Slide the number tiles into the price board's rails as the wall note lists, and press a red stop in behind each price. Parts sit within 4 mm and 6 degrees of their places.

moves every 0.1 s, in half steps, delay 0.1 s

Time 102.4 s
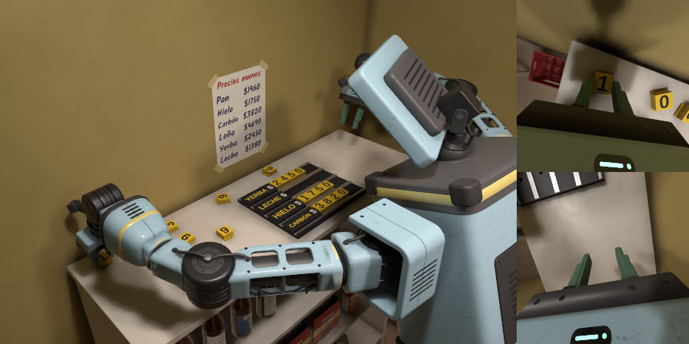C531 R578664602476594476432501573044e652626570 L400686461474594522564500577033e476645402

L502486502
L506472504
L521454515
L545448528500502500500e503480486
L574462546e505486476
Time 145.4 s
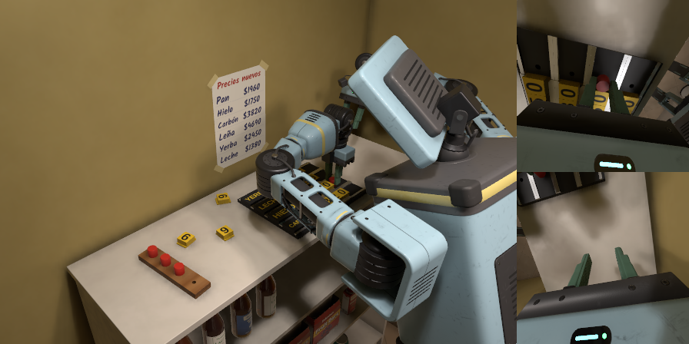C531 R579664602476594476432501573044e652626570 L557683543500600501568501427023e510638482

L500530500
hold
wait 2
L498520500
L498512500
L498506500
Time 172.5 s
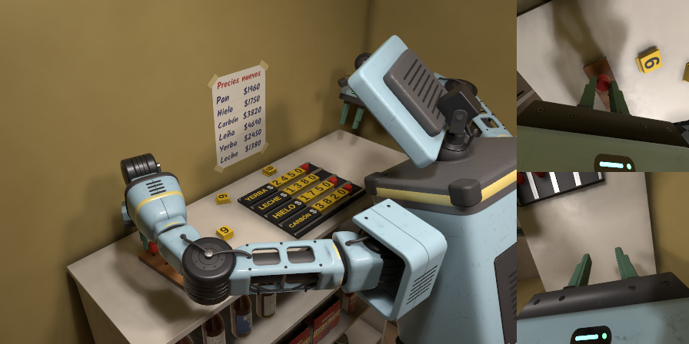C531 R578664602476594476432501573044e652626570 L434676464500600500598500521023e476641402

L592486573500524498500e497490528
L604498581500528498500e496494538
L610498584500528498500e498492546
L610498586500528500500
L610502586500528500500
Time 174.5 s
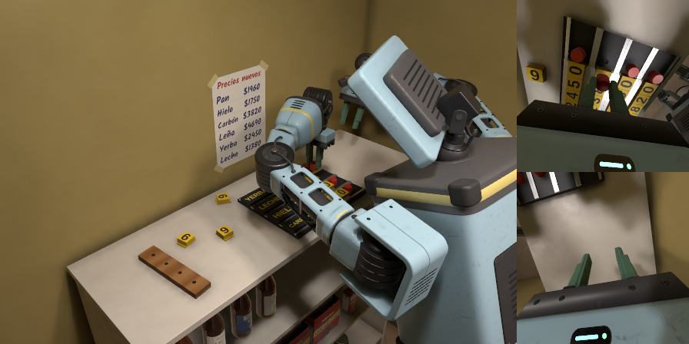C531 R579664602476594476432501573044e652626570 L545672550500600499571499430023e511633483

L508526506
L500518500
L498510500
hold
hold
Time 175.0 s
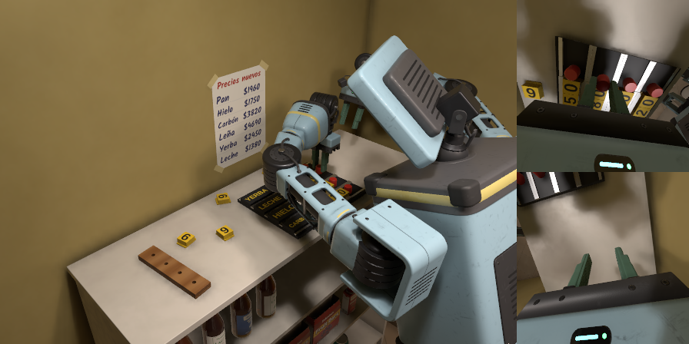C531 R578664602476594476432501573044e652626570 L548678553500600500569500427023e514636485

hold
L498502500500502500500
L498506498
L498512498
L498514500
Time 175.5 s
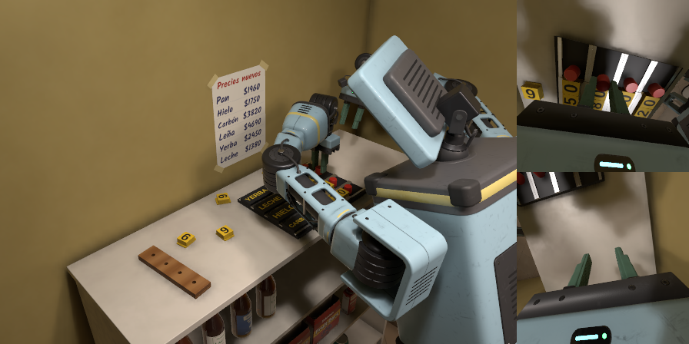C531 R578664602476594476432501573044e652626570 L548679553500600500568500427023e514636485

L500514500
L500514500
L500516500
L500518500
L500518500
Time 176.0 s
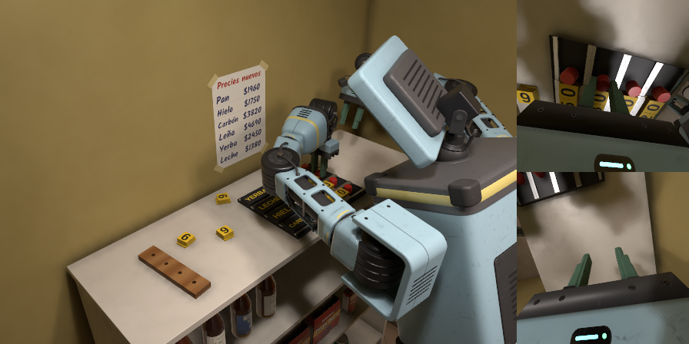C531 R578664602476594476432501573044e652626570 L548683553500600500568500427023e513638485

L500522500
L500524500
L500526502
hold
hold
hold
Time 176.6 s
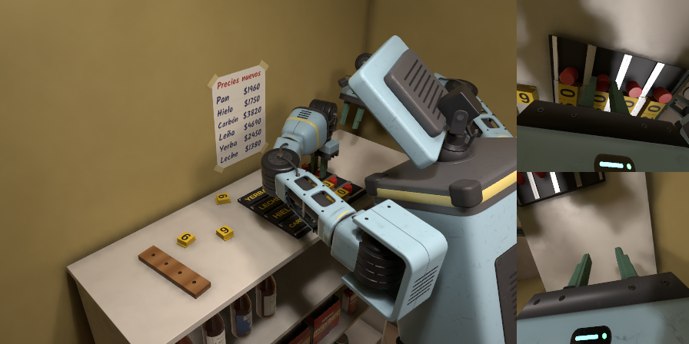C531 R579664602476594476432501573044e652626570 L547683553500600501568501427023e513639485

L500518500
L500510500
L500506500
L500502500
L500500500
L500498500
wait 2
L500498500500500500513
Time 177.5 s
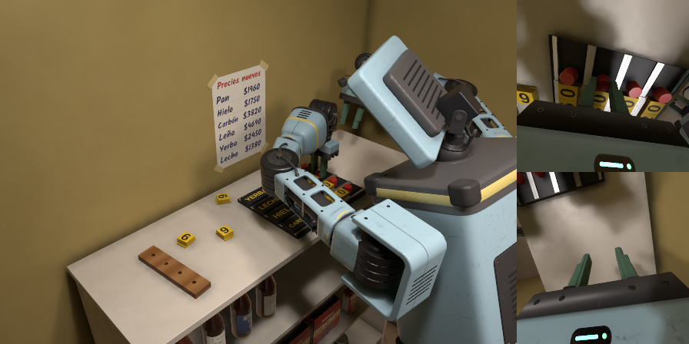C531 R578664602476594476432501573044e652626570 L547683553500600500568500427023e513639484

hold
hold
hold
hold
hold
L500488498
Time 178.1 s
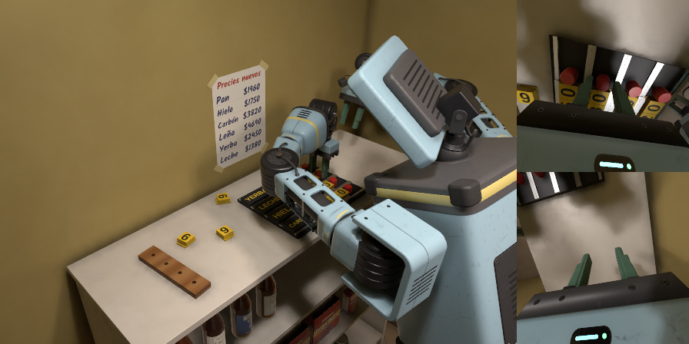C531 R578664602476594476432501573044e652626570 L547682553500600501568500427036e513639484

L496476494
L487472479
L474478459
L455478432498500500500
L441476409e422488428
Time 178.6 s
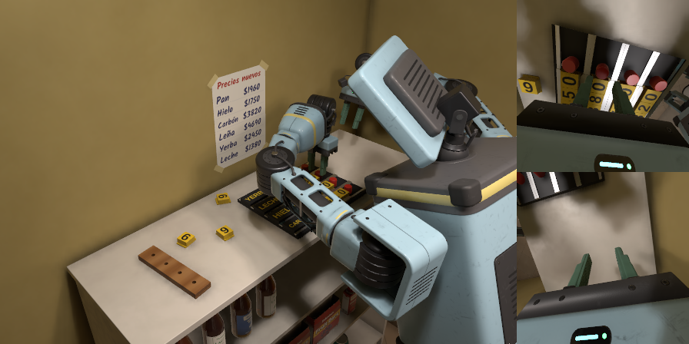C531 R579664602476594476432501573044e652626570 L545677548500600501568501427036e508636481

L431474394e415486409
L430474390e421472398
L432474390e430472390
L432470390
L430474388
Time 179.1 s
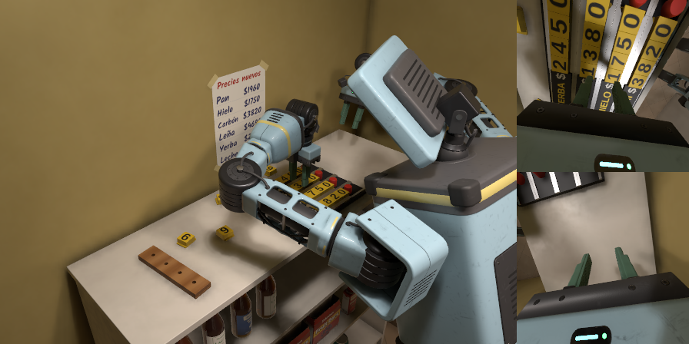C531 R578664602476594476432501573044e652626570 L527670521500600501568501427036e488631456

L430472390
L430472390
L431472392
L439476403e486502389
L448480417e495498406
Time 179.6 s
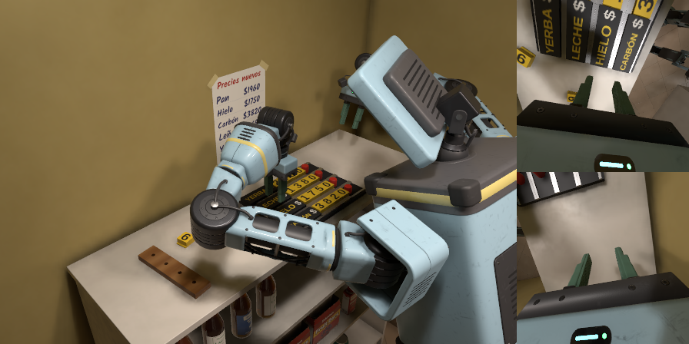C531 R578664602476594476432501573044e652626570 L509663492500600500568501427036e477632425

L465488446e499502440
L481494473
L492496492
hold
hold
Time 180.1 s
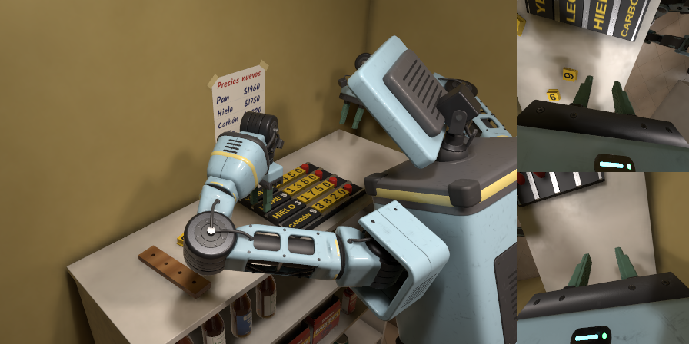C531 R578664602476594476432501573044e652626570 L500660479500600500568500427036e476632410

hold
hold
hold
hold
hold
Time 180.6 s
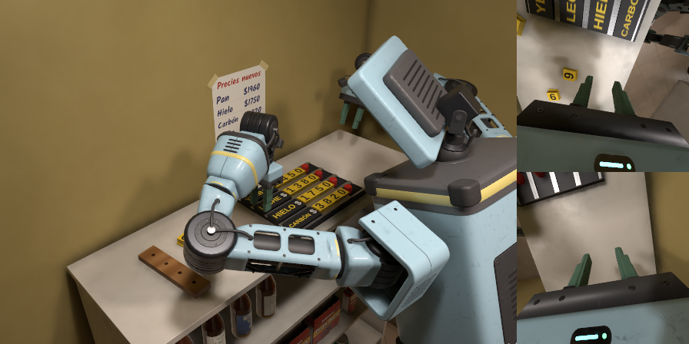C531 R578664602476594476432501573044e652626570 L500660479500600500568500427036e476632411

hold
hold
hold
hold
hold
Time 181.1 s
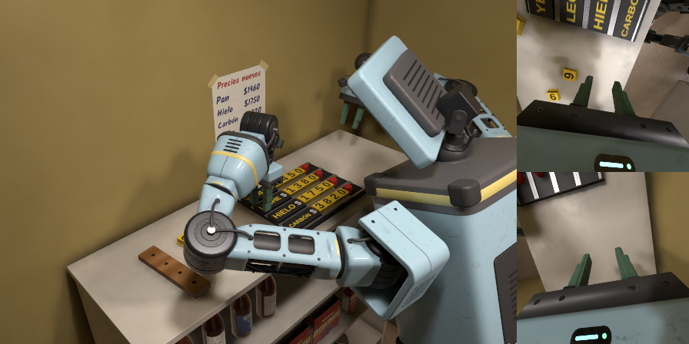C531 R578664602476594476432501573044e652626570 L500660479500600500568500427036e476632411

done
